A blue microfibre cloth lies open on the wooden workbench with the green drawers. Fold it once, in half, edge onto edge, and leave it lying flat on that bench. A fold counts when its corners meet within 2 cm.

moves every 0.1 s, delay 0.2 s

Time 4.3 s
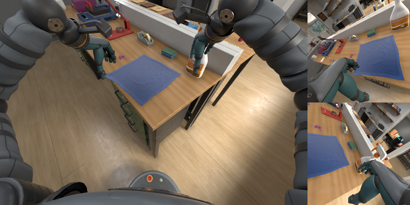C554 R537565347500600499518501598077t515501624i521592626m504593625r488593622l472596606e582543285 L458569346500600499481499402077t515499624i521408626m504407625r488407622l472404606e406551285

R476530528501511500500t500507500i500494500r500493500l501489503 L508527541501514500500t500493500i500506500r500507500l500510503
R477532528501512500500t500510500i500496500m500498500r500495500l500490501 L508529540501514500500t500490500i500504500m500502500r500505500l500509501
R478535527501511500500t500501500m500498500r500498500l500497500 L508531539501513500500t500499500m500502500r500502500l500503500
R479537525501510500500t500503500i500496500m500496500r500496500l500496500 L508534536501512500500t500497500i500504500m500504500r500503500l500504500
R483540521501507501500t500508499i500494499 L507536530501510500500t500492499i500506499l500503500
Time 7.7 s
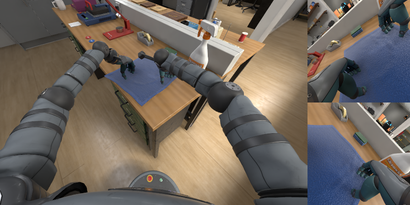C554 R517609372500600500544500590047t515516624i521577626m504578625r488578622l473580609e547556295 L464609382500600500448500415047t515484624i521423626m504423625r488422622l473419609e430565299

R512501486500502500500 L512501490i500499499m500499500
R516501483500503500500 L516501487500502501500
R518501481i500501499 L517500485500503501500
R518501481499502500500t499500500 L518500485499503500500
R517501481499503500500 L518500486
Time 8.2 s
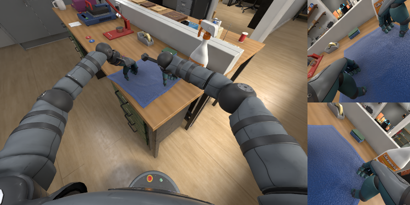C554 R522609366500600501547499588047t515516624i521578625m504578625r488578622l473580609e558557294 L470609377500600500445500417047t515484624i521422625m504422625r488422622l473419609e429566297

R517501481500503500500 L518500486500502500500i501500501
R517500481500503500500i500500501 L517500485500503500500
R517500482 L517500486500503500500
R517501482499502500500m500501500 L518501486500503500500t499500500
R516501484499503500500i500499500 L517501487
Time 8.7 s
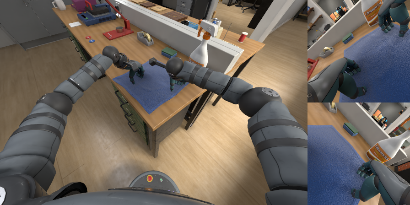C554 R532609356500600501552499586047t515516624i521578626m504578625r488578622l473580609e570558290 L480609370500600500441500419047t515484624i522422625m504422625r488422622l473419609e428568296

R513501486500502500500 L513500489500502500500
R508501491 L508500493
Lt501500500i499500500
hold
Rt499499500m499500500 Lm499500501
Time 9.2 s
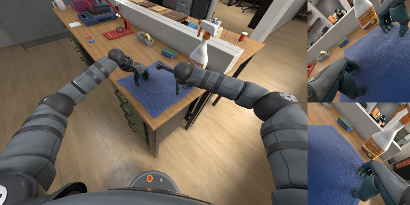C554 R536609351500600500554500584047t515516624i521578625m504578625r488578622l473580609e577558288 L485609366500600500439500421047t514484624i521422625m504422625r488422622l473419609e428570296

hold
R499499498t500502500i500497500m500498500r500497500l500498500 L499499500t501497500i500503500m500503500r500503500l500502500
R493491493500503500500t500508500i500491500m500492500r500491500l500493500 L494492501500502500500t501492500i500508500m500508500r500508500l500508500
R486483486500506500500t500511500i500489500m500488500r500489500l500489500 L488484503500504500500t500495500i500506500m501506500r500507500l500507500
R475482476500509500500t500507499i500497499m500499500r500495500l500494500 L479482505500506500500t501487498i500506499m500504499r500506500l500507500
R468487468500511500500t502519495i500491498m501496499r500495500l500494500e478491510 L473486507500507500500t502475493i500513497m500507498r500506500l500506500
R464492465500512500500t500500501i500498500m500498500r500498500l500498500e471484512 L469492508500508500500t500501500i500502500m500503500r500502500l500502500
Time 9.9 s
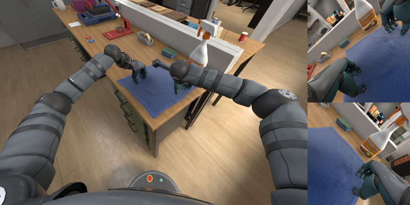C554 R528603343500600500562500578029t515526624i521569625m504571625r488569622l473571609e573556289 L478603368500600500433500425029t516473624i521430625m504429625r488430622l472428609e426567296

R463496464499512500500t500500501i500500501m500499500l500498500e469479511 L468496509500508500500t499503502i500502501m500504501r500503500l500503500
R464500464499509500500t500509498i500495499m500495499l500499500e466479510 L470499509500506500500t499502501i500500501m500501500
R467503466499507500500t500499500i500501500m500500501e468481506 L473502508500504500500t501482495i500509498m500504499e505497503
R474505471t501508498i500495499m500497500e473486504 L478504506500503500500t500499500i500501500m500501500e504493503
R481505478t499492502i500503501m500500501e480491502 L484505504t499507502i500497501e504494502
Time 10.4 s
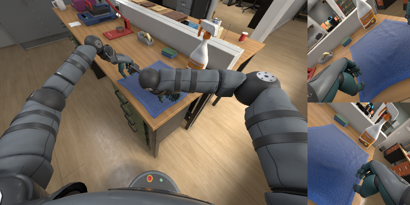C554 R511602327500600500574500567014t516536623i521563624m504566625r488567622l472568609e557545295 L463602373500600500426500433014t516465622i521437625m504434625r488433622l472432609e425564297

R490503488500500501500m500499500e488496501 L491503501
Re497498500
hold
R501500499
R500500498 L500499498
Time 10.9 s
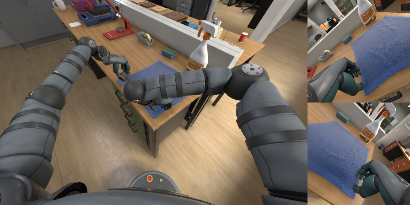C554 R506604321500600500575500566023t515528624i521566625m504566625r488567622l472568609e551543295 L458604375500600499425500434022t514471624i521434626m504435625r488434622l472432609e426562297

R496503494e494498500 L497502494
R492506490 L495506490
R492508490500501500500e491510501 L494508488
R493509491e493518501 L495508490
R496508494e496518500 L497508493500501500500e499504498
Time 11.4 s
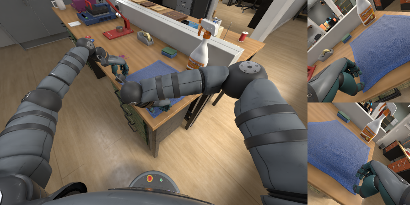C554 R502607318500600500576500565023t515528624i521566625m504566625r488567622l472568609e549544295 L456607372500600499425500434022t514472624i521434626m504435625r488434622l472432609e422565294

R499507496e497513500 L499507495
R500504497e497506500 L500503497
Re499504499
Lt501501500
hold
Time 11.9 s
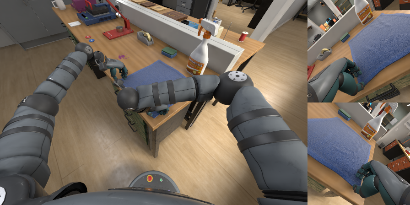C554 R501609317500600500576500565023t515528624i521566625m504566625r488567622l472568609e547550296 L455609371501600500424500435022t514472624i521434626m504435625r488434622l472432609e420566293

R501501499
Li501500499m500499500
L500502498
R501502499t501500500 L500503498i501500500
R501503499 L501504498t500501501
hold
Rm500501501
Lm500499501
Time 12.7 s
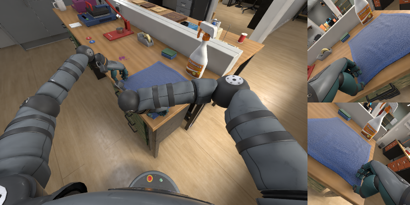C554 R501611317500600500576500565023t515528624i521565625m504565625r488567622l472568609e547551296 L455610371501600500424501435022t515472625i521434625m504434625r488434622l472432609e421567294

hold
Rt500504500i500497501m500497501r500495500l500495500 Lt500495500i500504500m500503501r500505500l500505500
Rt500505500i500496500m500496500 Lm500504500
Rt500505500i500495500m500495500r500494500l500494500 Lt500494500i500505500m500505500r500505500l500505500
Rt500505500i500494500m500495500r500494500l500494500 Lt500494499i500505500m500505500r500505500l500506500
Rt500505500i500495500m500496500r500494500l500494500 Lt500494499i500505500m500505500r500505500
Rt500505500i500494500m500496500r500494500l500494500 Lt500494499i500505500m500505500r500505500l500506500
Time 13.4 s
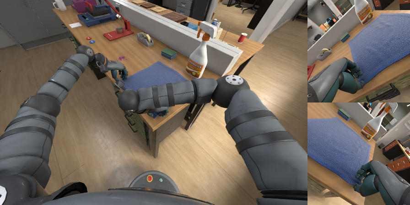C554 R501610318500600500576500565013t515533624i521561626m504560625r488560622l472561610e547551296 L455610371501600500424500435013t515467625i521439625m504439625r488439622l472438609e421567294

Rt500505500i500494500m500495500r500494500l500494500 Lt500496500i500505500m500505500r500505500l500506500
Rt500505500i500494500r500494500l500494500 Lt500496500i500505500m500505500r500505500l500506500
Rt500505499i500493499m500496500r500494500l500494500 Lt500496500i500506500m500505500r500506500l501506500
Rt500506499i500492498m500495500r500494499l501495500 Lt500495500i500506500m500505500r500506500l501506500
Rt500507499i500498499m500495500 Lt500494500i500503499m500506500r500506500
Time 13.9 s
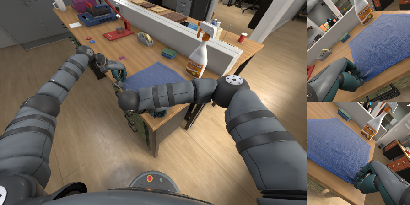C554 R501610317500600500576500565002t515538625i521554626m504555625r487551622l472552610e547551296 L455610371501600500424501435003t515462625i521445626m504446626r488448622l472447610e421567294

Rt500503499m500495500 Lt500497499i500501499m500506499
Rt500507498i499495498m500498499 Lt501491497i499507498m500503498
Rt502520493i499488496m500495497 Lt502478491i498514495m500506496
Rt504531486i498482493m501492496 Lt504466485i498521492m501509495
R500503497t505537481i498479490m501491495 Lt505462481i498522490m501511494
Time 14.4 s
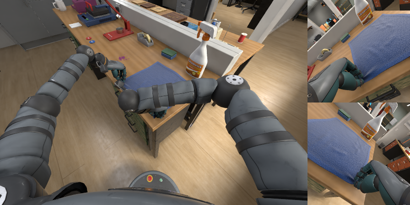C554 R501610317500600500576500565000t515539625i521553626m504552625r487547621l473549610e547551296 L455610371501600500424501435000t514462625i520447626m503448626r488453622l473452610e421567294

R500499497 L498501497
R499489497i496480491m500490495 L498491497i498522490
R498476496 L498477496
R498463495 L498462495501499500500
R499456495e497462498 L498455495502497499500
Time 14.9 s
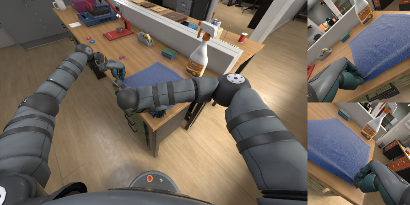C554 R500603316500600499576501565000t514540625i522552626m503552625r487547621l473549610e547548295 L454604370500600499424500435000t516461625i522447626m503449625r488453622l473452610e420565293

R500454497e497453495 L499453496503494498500
R502455500e500454492 L502454499505491497500
R508459505e505460490 L507459504507488495500
R514468511e510464488 L514467509507488495500
R520481515e513472488 L520480514505491496500
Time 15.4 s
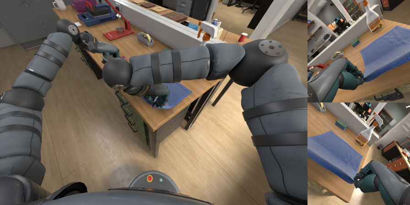C554 R502580317500600500576500565000t514540625i522552626m503552625r487547621l473549610e548526292 L456580371506599509436511424000t516461625i523447626m503449625r488453622l473452610e415558292

R520490515i497480490e512481491 L520490514503495498500
R512496508 L511497507
L503499500501499500500
hold
Ri498479490
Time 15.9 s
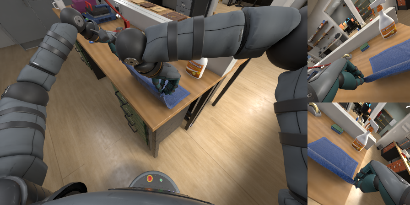C554 R508576322500600499576501565000t514541625i521552626m502552625r487547621l473549610e552517288 L461576376508599513442515420000t516461625i523447626m503449625r488453622l473452610e419556294

hold
hold
R502500500 L501501499
hold
R501500499 L501500499
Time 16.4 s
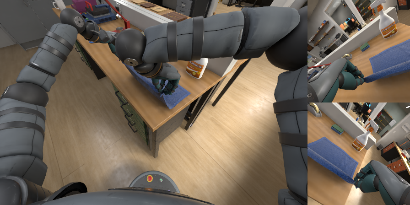C554 R508576322500600499576501565000t514541625i521552626m502552625r487547621l473549610e553517288 L461576376508599513442515420000t516461625i523447626m503449625r488453622l473452610e419556294

hold
hold
hold
R509503505 L509502504
R517506511 L518505510501499499500
R523509515 L524508514502498499500
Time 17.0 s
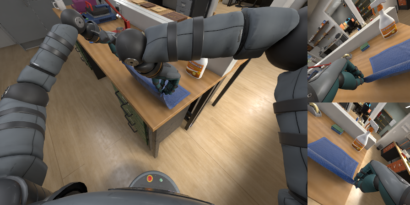C554 R509577324500600500576500565000t514541625i521552626m502552625r487547621l473549610e554517288 L463577377508599513442516420000t516461625i523447626m503449625r488454622l473452610e420556295

R525512517 L525511515503496498500
R526517518 L526516516505494497500
R527520519500501500500 L527520517506493496500
R527524519 L528523517507493496500
R526527518501501500500 L527526516506492496500
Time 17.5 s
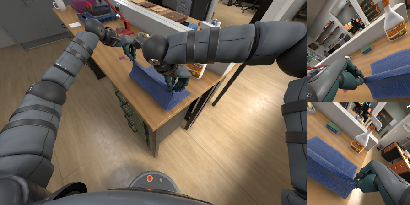C554 R522585334500600499576501565000t514541625i521552626m502552625r487547621l473549610e563522289 L476585387511597521450523417000t515461625i523447626m503449625r488453622l473452610e430560299

R524527516 L525526514506493496500
R521526514 L522525512505495497500
R518524512 L518523510503497499500
R515521509 L515520508
R512518507 L512518506501499500500
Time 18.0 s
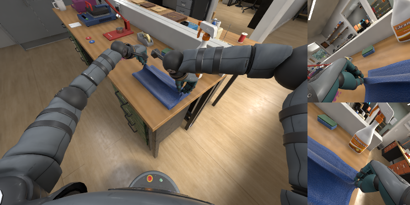C554 R534599343500600499577501564000t514541625i521552626m502552625r487547621l473549610e569531290 L489599396514594530461533414000t515460625i523447626m503449625r488453622l473452610e441567301

R509516506 L509515504
R507512504 L507512502
R505509502 L505508501
L502503499
R501501499
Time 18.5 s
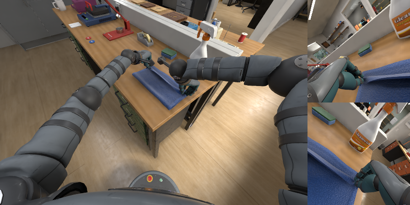C554 R539607346500600500577501564000t514541624i521552626m502552625r487547621l473549610e570536290 L493607399514594531462534414000t515460625i523447626m503449625r488453622l473452610e450568302

L500499497
R500500499
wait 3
R499499499 L500499496
L499498496
R499499498
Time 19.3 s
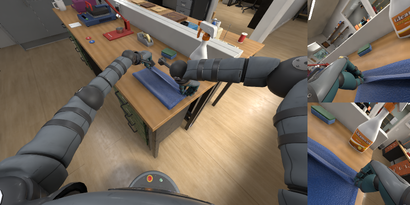C554 R539608347500600500577501564000t514541624i521552626m502552625r487547621l473549610e570536290 L494607399514594531462534414000t515460625i523447626m503449625r488453622l473452610e451568302

hold
hold
hold
Rt505530485i498483492m502493496r500503501l499502500 Lt503468484i497519492m501507496r500497500l499497500
R501500500t503510495i500500499m501506500r500508501l496512501 L500499497t501489494i498502497m501494499r499486502l498492501
Rt501485500i499517500m501514500r498527502l498526501 Lt500513499i499484499m501483500r499477501l498479501
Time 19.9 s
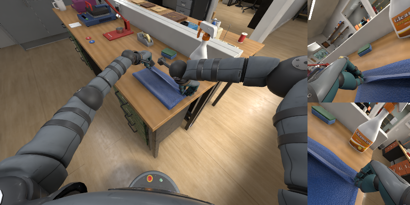C554 R539608346500600500577501564000t514541625i522552626m503552625r487547621l473549610e570536290 L493607399514594531462534414000t515460625i522447626m503449625r488453622l473451609e450568302

Rt499475501i497523500m501519501r499529501l501526499 Lt501523500i501479499m501478501r499476501l500475500
Rt500472501i498519499m501516500r501520499 Lt501527501i501479499m500480500r501486499l501482499
R500499498t500485500i499512499m500513500 Lt500516501i500488500m500489500r501492498
Rt500496499i499504499m500507499r501501499l501503500 Lt500506500i500496500r501495498l501495499
Rt500501500m500503500 Lt500503500r500496499
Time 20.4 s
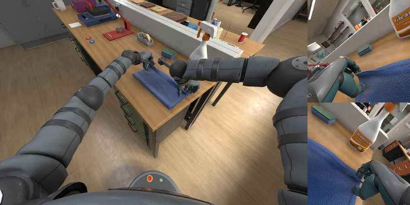C554 R539608347500600500577501564043t515516625i521575625m504573625r488576622l472577609e570536290 L493607399514594531462534414043t515482624i521424625m504424625r487427622l472425610e450568302

Li500501500
Lm500501500
L500499497
hold
R501499499 L500498498t501501500
hold
R500498499 L501498497
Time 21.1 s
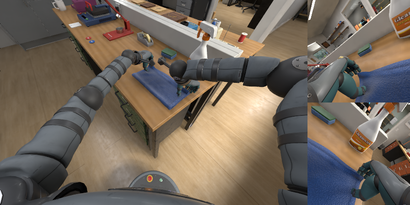C554 R539608347500600500577501564044t515517625i521576625m504576625r488576622l473579609e570536290 L493607400514594531461534414045t515483624i521424625m504424625r487423621l472422609e451568302

R500498499 L501498497
R500498499 L500497497
hold
R500498499 L500497497t500499500
R501497499 L500496497
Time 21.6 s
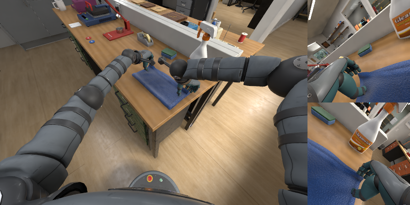C554 R539607347500600500577501564044t515517625i521576625m504576625r488576622l473579609e570536290 L493606400514594531461534414045t515484624i521424625m504424625r487423621l472422609e451567303

R501495499 L500494498
R501492499 L500491498
R501486499 L501486497
R501480499 L500479497
R501473497 L500472496
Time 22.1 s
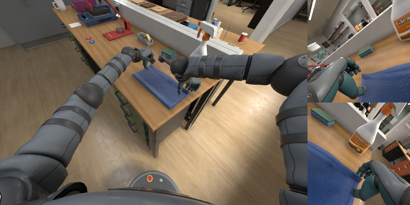C554 R539602347499600500577501564044t515517625i521576625m504576625r488576622l473579609e570534289 L494601400514594531462534414044t515483624i521424625m504424625r487423621l472422609e451566303

R501467494 L499466492e490485503
R501465486 L497464484e481490500
R501465477 L494464476e475495497
R502469471 L493469470e473499494
R502476468 L493476468e474499493
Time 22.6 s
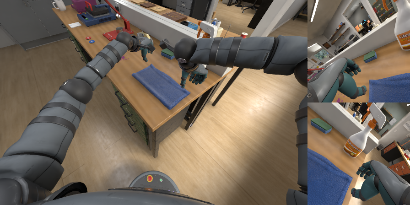C554 R540584340499600500577500564044t515517625i521576625m504576625r488576622l473579609e574524285 L492583393514594532462534414044t515483624i521424625m504424625r487423621l472422609e441561303

R502485474 L495486474
R501494487 L498495487
hold
hold
hold
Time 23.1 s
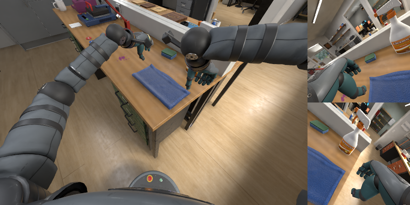C554 R541579332500600500577500564044t515517625i521576625m504576625r488576622l473579609e579520281 L490578385514594531462534414044t515483624i521424625m504424625r487423621l472422609e432561300

hold
hold
hold
hold
hold
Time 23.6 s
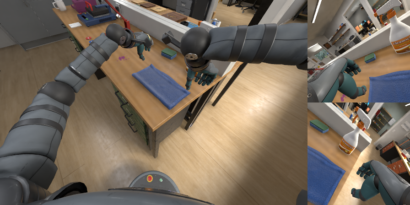C554 R541579332500600500577500564044t515517625i521576625m504576625r488576622l473579609e579520281 L490578385514594531462534414044t515483624i521424625m504424625r487423621l472422609e432561300

hold
hold
hold
hold
hold
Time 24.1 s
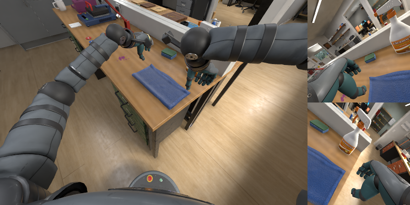C554 R541579332500600500577501564044t515517625i521576625m504576625r488576622l473579609e579520281 L490578385514594531462534414044t515483624i521424625m504424625r487423621l472422609e432561300

done
